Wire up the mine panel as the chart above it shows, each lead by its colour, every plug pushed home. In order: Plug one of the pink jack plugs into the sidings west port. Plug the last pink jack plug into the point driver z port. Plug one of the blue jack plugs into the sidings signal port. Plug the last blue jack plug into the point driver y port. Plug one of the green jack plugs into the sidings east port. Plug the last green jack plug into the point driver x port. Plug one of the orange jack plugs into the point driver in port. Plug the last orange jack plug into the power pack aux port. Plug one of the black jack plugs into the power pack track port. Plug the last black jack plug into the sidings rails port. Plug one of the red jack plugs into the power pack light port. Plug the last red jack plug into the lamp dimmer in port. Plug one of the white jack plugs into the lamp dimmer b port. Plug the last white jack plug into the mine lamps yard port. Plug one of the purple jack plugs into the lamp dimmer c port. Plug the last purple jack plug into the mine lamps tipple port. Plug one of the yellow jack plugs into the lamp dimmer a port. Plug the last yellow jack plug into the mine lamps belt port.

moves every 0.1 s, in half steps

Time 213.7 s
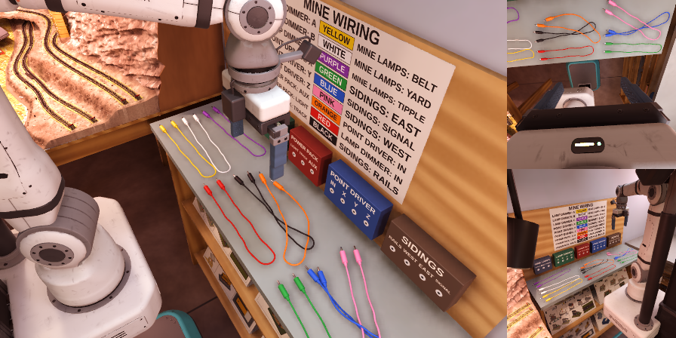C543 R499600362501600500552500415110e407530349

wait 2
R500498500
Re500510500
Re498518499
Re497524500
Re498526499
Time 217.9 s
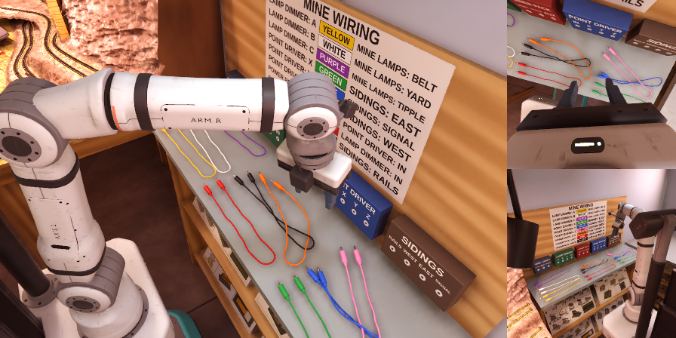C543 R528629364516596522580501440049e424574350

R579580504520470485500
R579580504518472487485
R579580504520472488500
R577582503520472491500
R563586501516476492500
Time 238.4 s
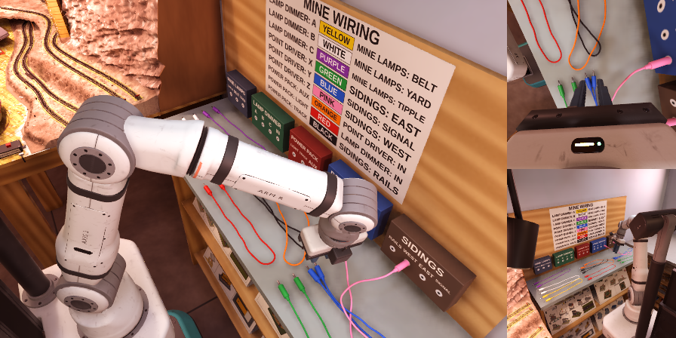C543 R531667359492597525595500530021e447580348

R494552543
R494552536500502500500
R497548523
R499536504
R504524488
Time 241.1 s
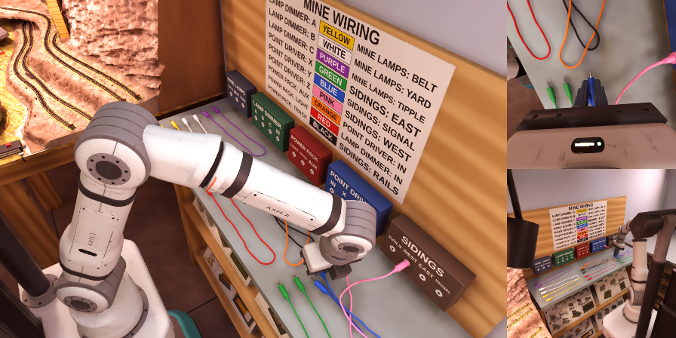C543 R533675356492597525596500529011e452582347

R503410500500502500500
R504406495500506500500
R521428481500524500500
R541458464500544500500
R553484455500554500500
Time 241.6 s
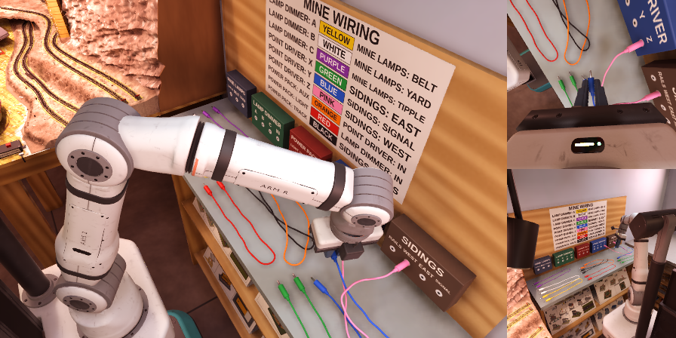C543 R537656352497597526599500512011e448580346

R554496451500558500500
R554500451500560500500
R554500451500560500500
R554500451498560499500
R554500451498558499500
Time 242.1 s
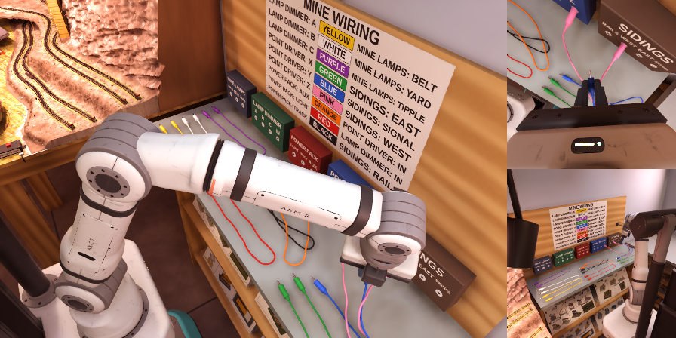C543 R551655339510597524591500459011e455584342

R554502451498558499500
R556502452500560500500
R559506458500558500500
R565514467498552499500
R558524488498534499500
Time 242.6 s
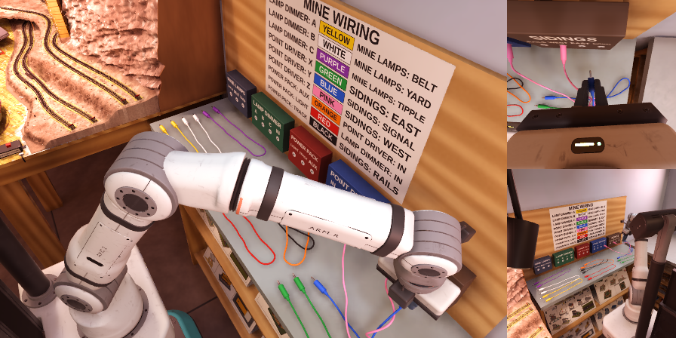C543 R565656328520597517562501421011e464589339

R548528507500516500500
R533524513500506500500
R518514509
R506504505
hold
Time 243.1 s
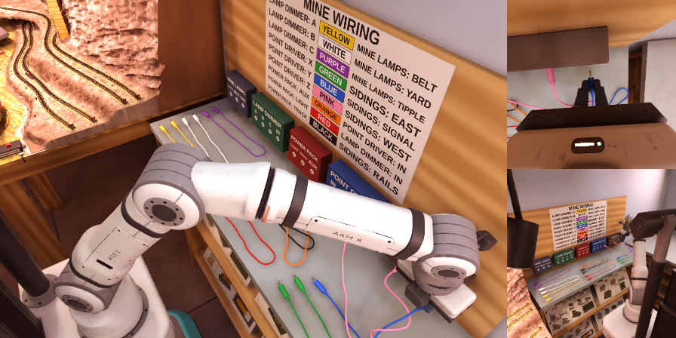C543 R575662330522597514552500414011e471594339

hold
hold
R502500501
R506500505
R512500507
R514500508
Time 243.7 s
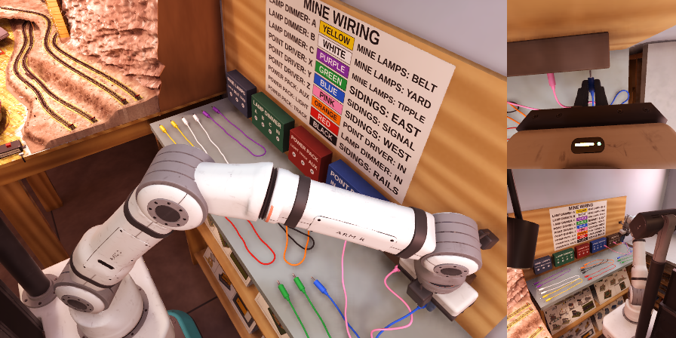C543 R576662330522597514552500414011e472595339

R515500510
R517498511
R520500513
R520500513
R517500511
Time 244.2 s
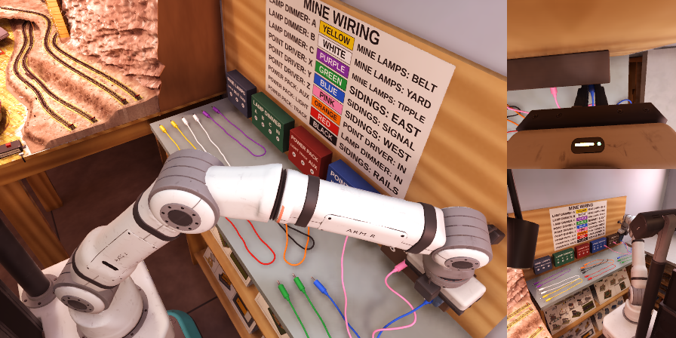C543 R580662333521597513552500414011e476597340

hold
hold
R503500502
R497500498
hold
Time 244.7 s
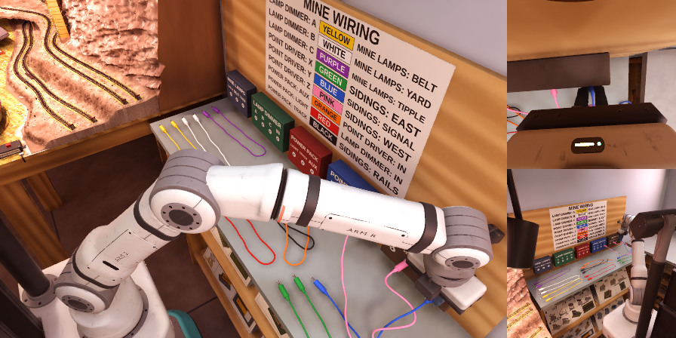C543 R580662333522597514552500415011e475597340

hold
R497498498500500500514
R497498498500500500510
hold
hold
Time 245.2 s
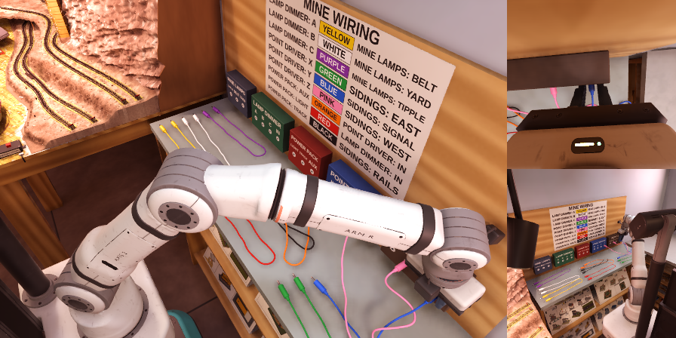C543 R579661332523596514552500415021e475596340

R498500499
hold
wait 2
R496492499
R491484495
R482468491500498500500
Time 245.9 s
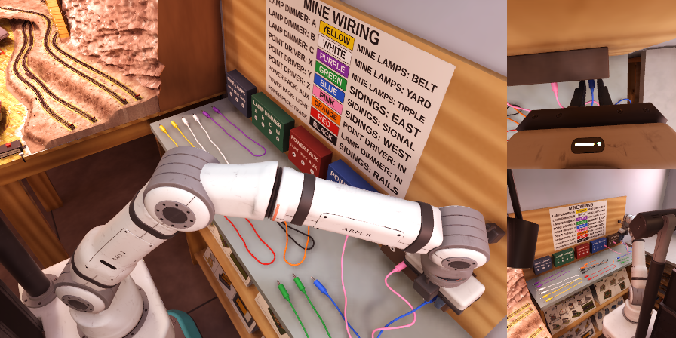C543 R578659332522596514552500415021e474596339

R473458489500494500500
R458464498500476500500
R446480510500456500500
R444496519500444500500
R444500522500442500500
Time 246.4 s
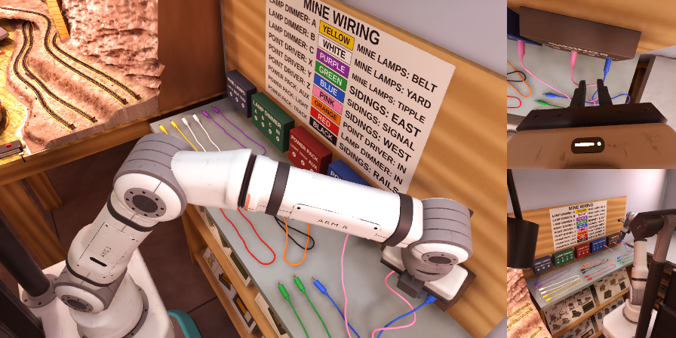C543 R566654333517596520577500436021e466590339

R447504522499440502500
R446502523500440500500
R446504523502440501500
R446502523502442501500
R446504523500442500500
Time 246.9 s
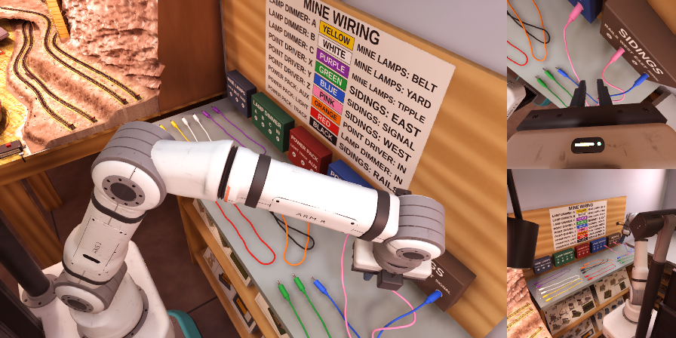C543 R553654339505597526598500480021e459586341

R446504523500440500500
R446502523500440500500
R446504523500440503500
R446504523499442502500
R448506520500444500500
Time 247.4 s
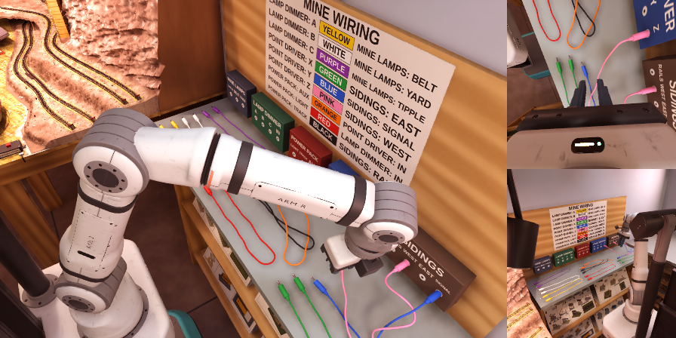C543 R538656345491597524594500534021e453583344

R458518518500454500500
R470530512502468501500
R485530506502482501500
R494522501
R500512500
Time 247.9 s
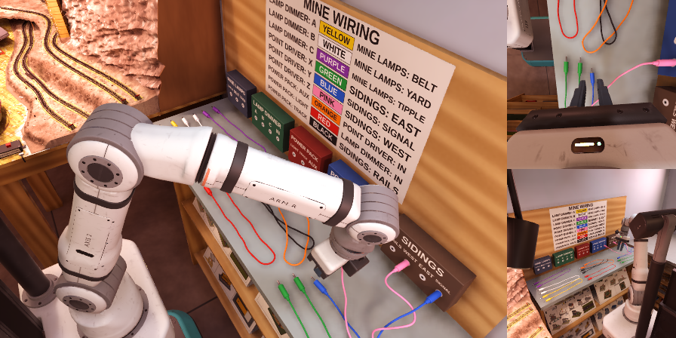C543 R531662348485597521582500558021e451582346

R500504500
hold
hold
R500508500
R500520500
R502540501
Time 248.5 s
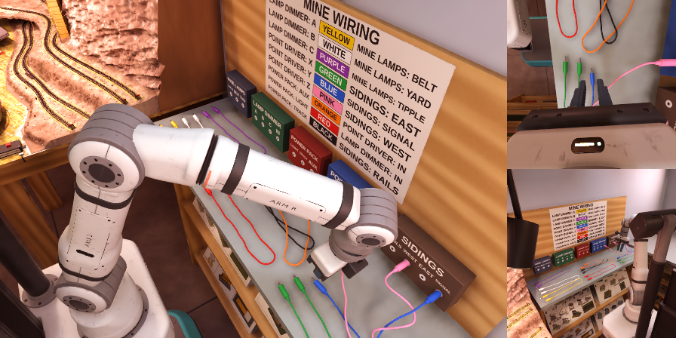C543 R532664348485597521582500557021e452582346

R500554500
R500562500
R500560500
R500546500
R500528500
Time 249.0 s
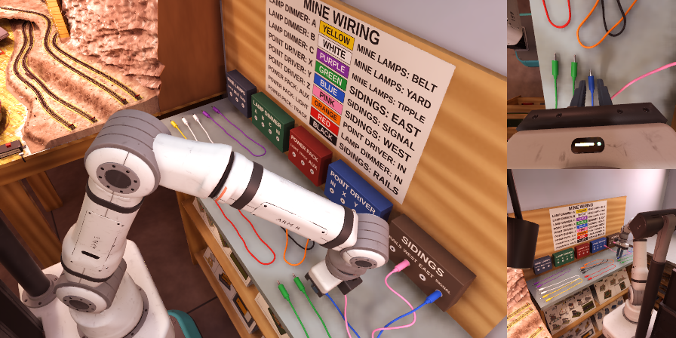C543 R532679348485596521582500558021e456584345

R500512500
R500504500
hold
R500498500500500500479
hold
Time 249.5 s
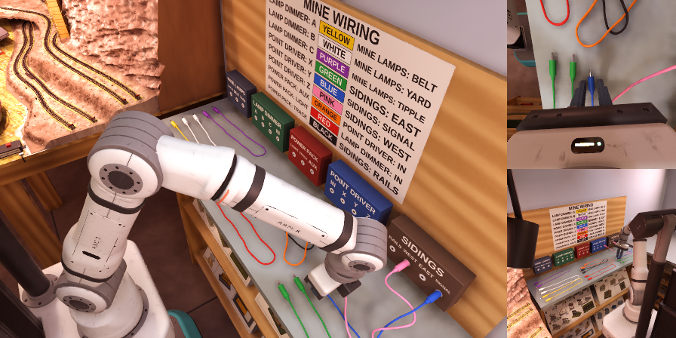C543 R532680348485597521582500557021e457584345

R500500500
hold
hold
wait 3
R500490500
R500478500
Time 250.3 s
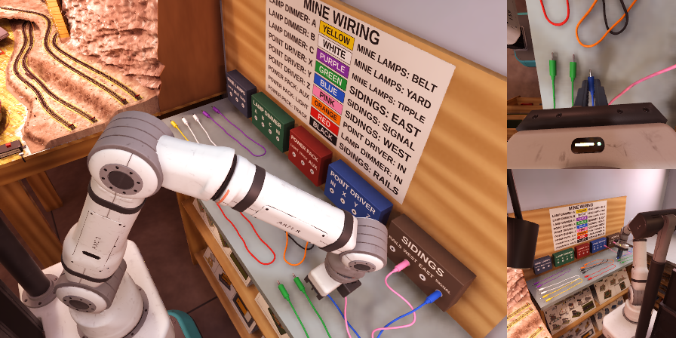C543 R532680348485596521582500557010e457584345

R500458500
R499442502500502500500
R501430508500514500500
R503430515500528500500
R507452523500542500500
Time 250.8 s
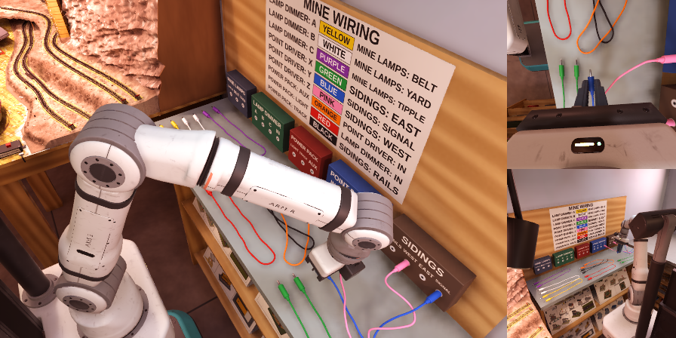C543 R532665350488597523587500549010e451582346

R506476531500554500500
R507488533499558502500
R505490532500558500500
R508490532500560500500
R506490531500560500500
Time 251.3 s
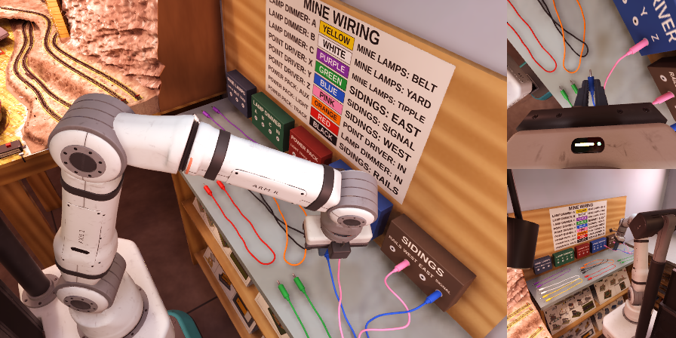C543 R534660358500597526600500499010e444579348

R508490532500560500500
R507490533500558500500
R505490532500558500500
R506490531500560500500
R506490531500560500500
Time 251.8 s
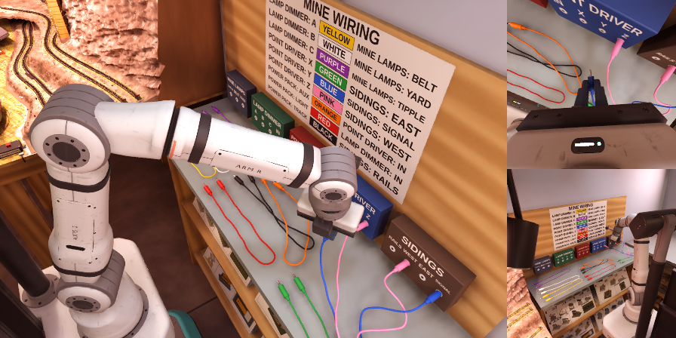C543 R536658366514597522585500447010e438577351

R509492533500558500500
R517498536498554499500
R527508540498548499500
R534520535501532498500
R533524523501514498500
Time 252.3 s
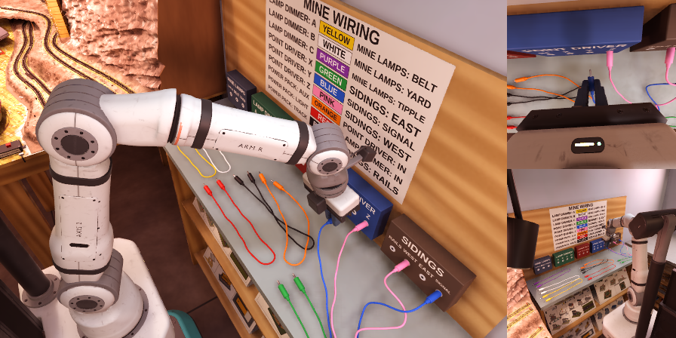C543 R541659376523596514554500416010e439577354

R523520513
R514510508
R506504505
hold
hold
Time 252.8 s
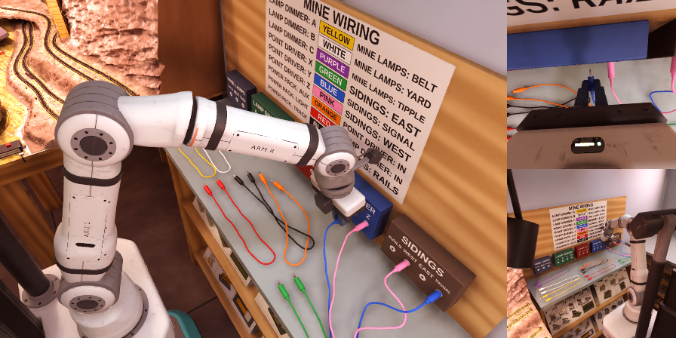C543 R545662378523596514552500415010e443579355

hold
R503498502
R509498505
R512500507
R514500508
R515500510500502500500
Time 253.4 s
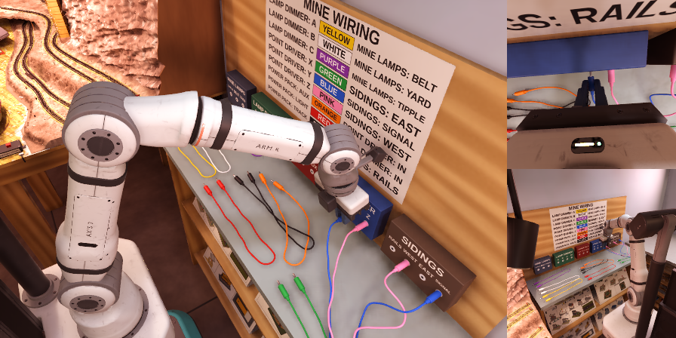C543 R547662380523596514552500415010e445580356

R517500511
R521500512500500500500
R521500512
R518500509
R512500507
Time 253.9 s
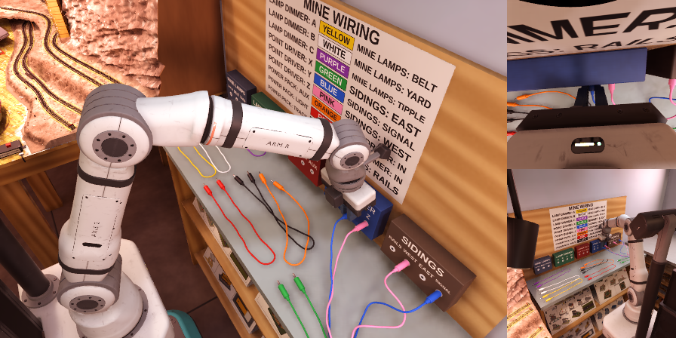C543 R550662381521597513552500415010e449581357

hold
hold
R504500501
R498500499
R497500498
R497500498
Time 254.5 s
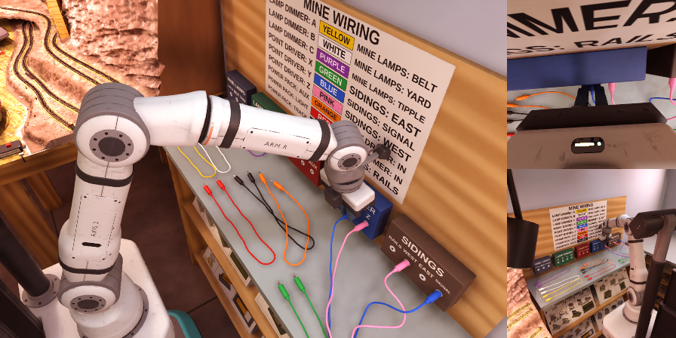C543 R550662381523596514552500415010e448580357

hold
hold
R497500498500500500514
R497500498500500500511
hold
hold
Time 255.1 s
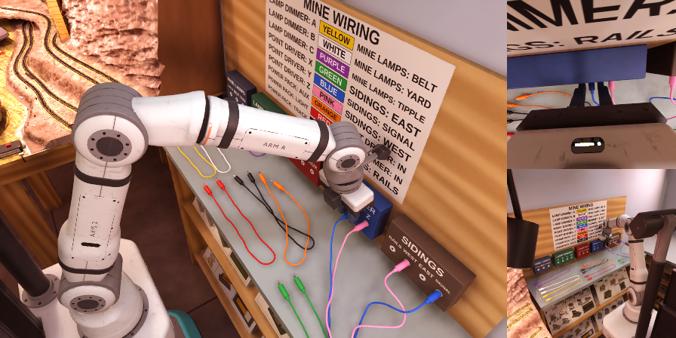C543 R549662381523596514552500415021e448580357

hold
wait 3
R495492496
R489482494
R480466487500498500500
R472456480500492500500
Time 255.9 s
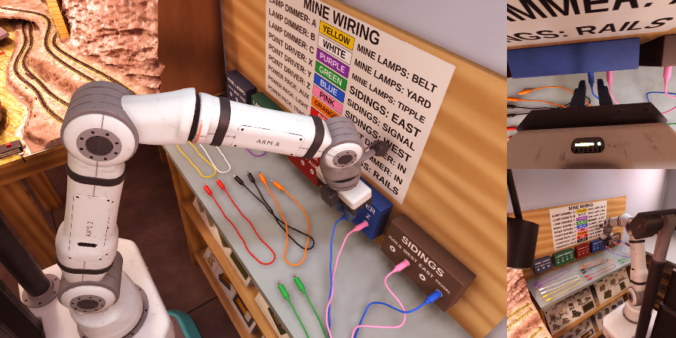C543 R547658380523596514552500415021e445579356

R465468470500472500500
R463490463500452503500
R466504460500444503500
R466508460500442500500
R466508460500440500500
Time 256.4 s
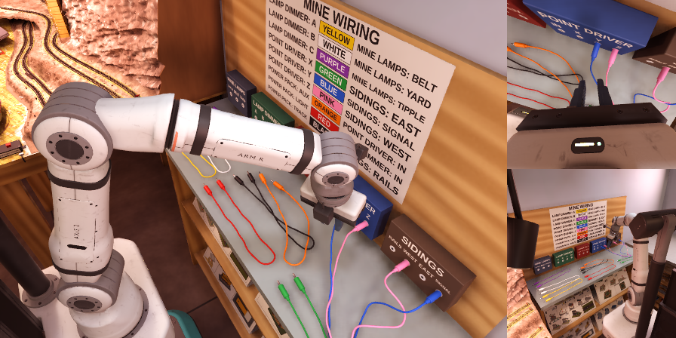C543 R537655369514596522584500446021e438577352

R468510459500440500500
R468512459500440500500
R466510460500440500500
R466510460500440500500
R467510461500440500500
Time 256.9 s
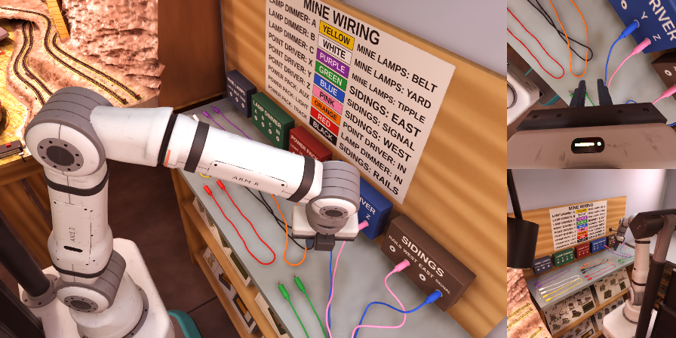C543 R529658359502596526600500493021e438577349

R467510458499440502500
R468512459499442502500
R473524466500452500500
R479534475500464500500
R489532488500480500500
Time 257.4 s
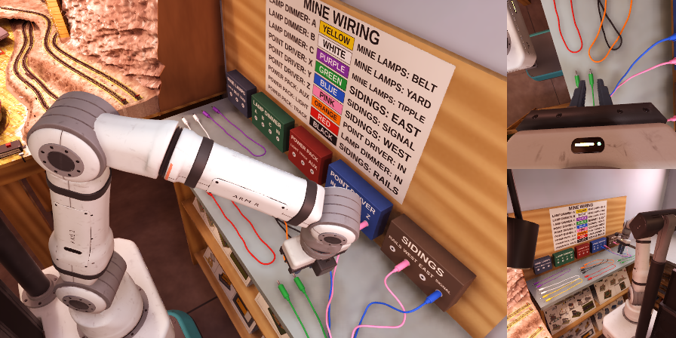C543 R521664350489597524591500541021e440578347

R497524495
R500512497
hold
hold
R500506500
R500516500
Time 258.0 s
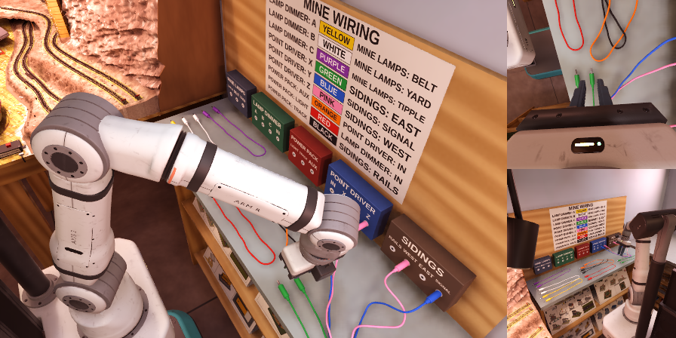C543 R521667349489597524591500542021e441578346

R500532500
R500542500
R502548501
R500546500
R500536500
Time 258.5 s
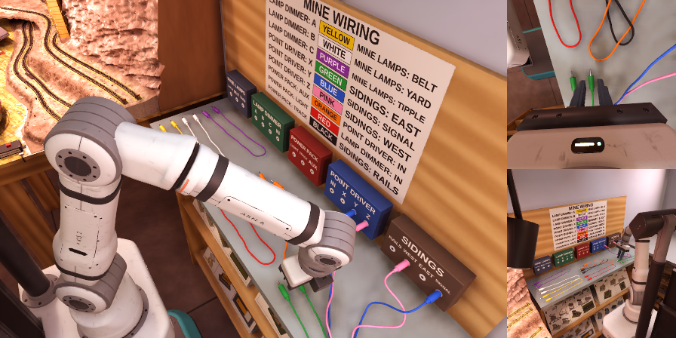C543 R521678349489597524591500542021e445579346

R500522500
R500508500
hold
R500500500500498500500
R500500500500498500479
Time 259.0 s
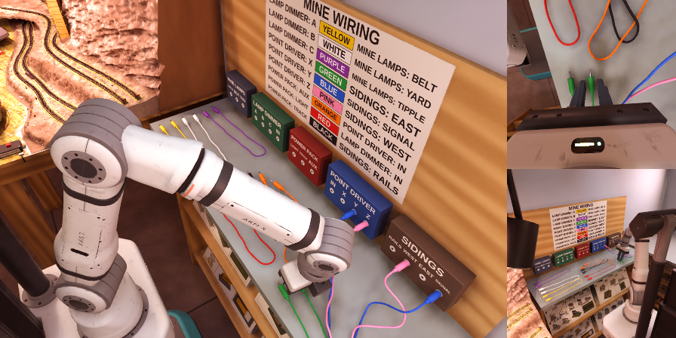C543 R521681349489597524591500542021e446580346

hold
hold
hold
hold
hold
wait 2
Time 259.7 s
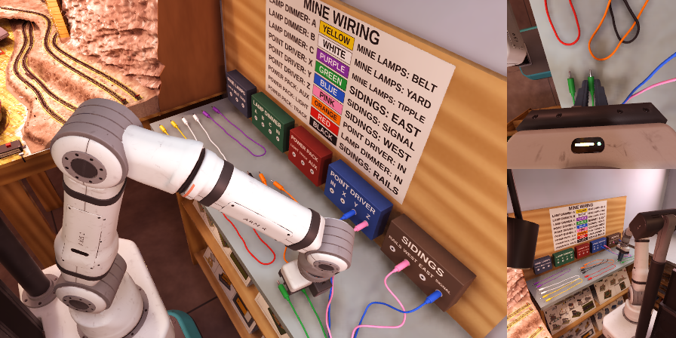C543 R521681349489597524591500542011e446580346

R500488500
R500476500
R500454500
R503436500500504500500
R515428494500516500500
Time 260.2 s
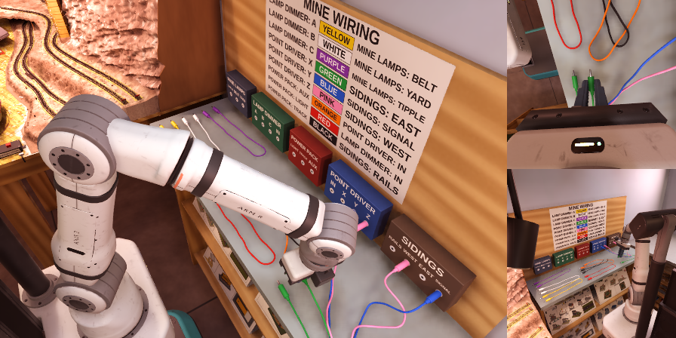C543 R522670349490597524592500540011e443579346

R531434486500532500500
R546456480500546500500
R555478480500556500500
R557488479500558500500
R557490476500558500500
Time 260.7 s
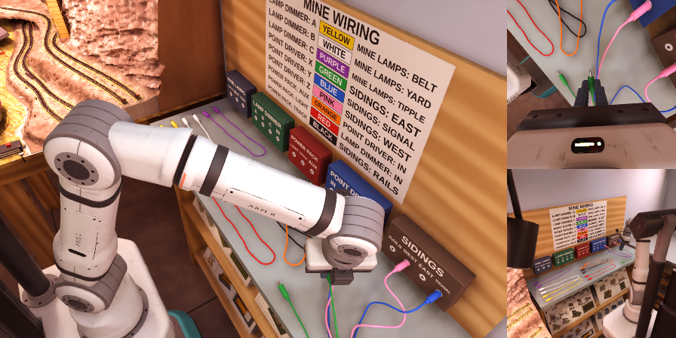C543 R535661344501597526600500495011e445579344

R557490476500560500500
R557490476500560500500
R557488476498560499500
R557488476498560499500
R557490476500560500500
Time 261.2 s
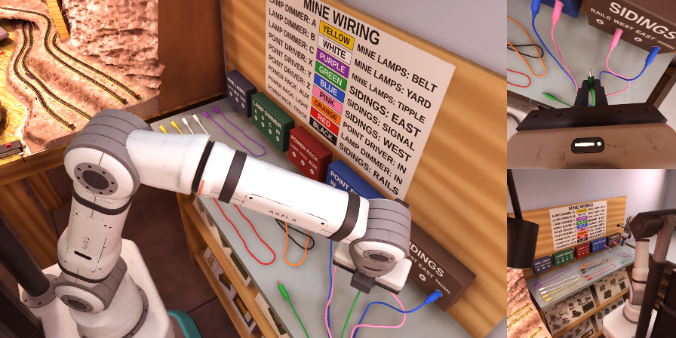C543 R550658338515597521582500443011e451582343

R559492478500558500500
R565498483498556499500
R567506492498550499500
R560518505500534500500
R546524513500516500500
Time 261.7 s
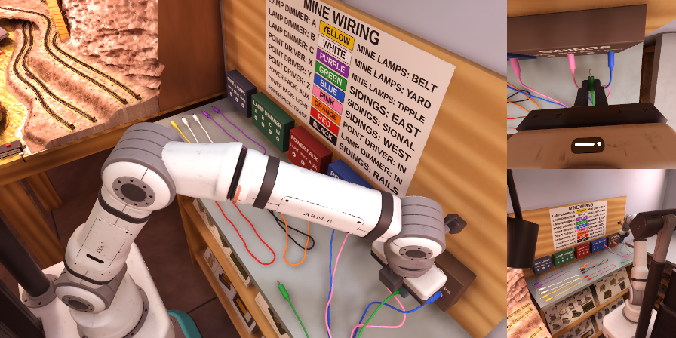C543 R566660336522597514553500415011e462587342

R528520512
R515512510
R506504505
hold
hold
